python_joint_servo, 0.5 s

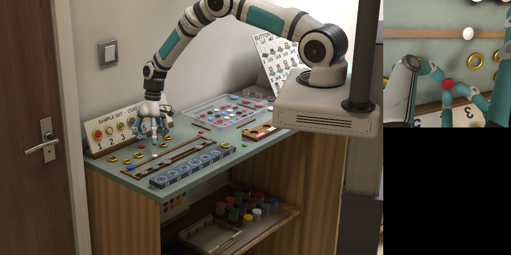R joints 17 67 73 22 44 -46, 669 -115 35, 3 27 -96, 98 20 8, 25, tips 0 -21 133, 112 -36 129, 12 17 133, -12 17 133, -112 -37 130. Torso joints 850. Base. Camera -89 1738 955, 28 -87 -40, -95 -30 -1
arm.servo_j([0.295, 1.176, 1.282, 0.387, 0.772, -0.795])
arm.gripper.move(0.025)
arm.move_thumb(0.000, -0.021, 0.133)
arm.move_index(0.112, -0.036, 0.129)
arm.move_middle(0.012, 0.017, 0.133)
arm.move_ring(-0.012, 0.017, 0.133)
arm.move_little(-0.112, -0.037, 0.130)
torso.move(0.850)
base.move(0.000, 0.000, 0.000)

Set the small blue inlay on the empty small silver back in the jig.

arm.servo_j([0.358, 1.103, 1.446, 0.421, 0.707, -0.903])
arm.move_thumb(0.000, -0.020, 0.132)
arm.move_index(0.113, -0.036, 0.129)
arm.move_middle(0.013, 0.017, 0.132)
arm.move_little(-0.115, -0.038, 0.127)
